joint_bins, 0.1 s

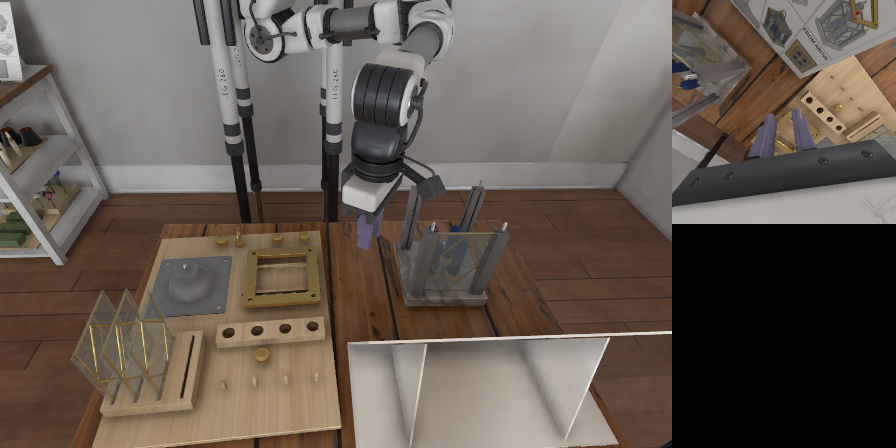R joints -63 104 92 91 77 87 -85, 768 161 245, 0 1 -100, 84 -54 0, 23. Torso joints 672. Base. Camera 1183 65 646, -74 8 -67, 8 100 3

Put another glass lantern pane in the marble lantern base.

139 126 128 127 129 129 133 53 128 128 128 128
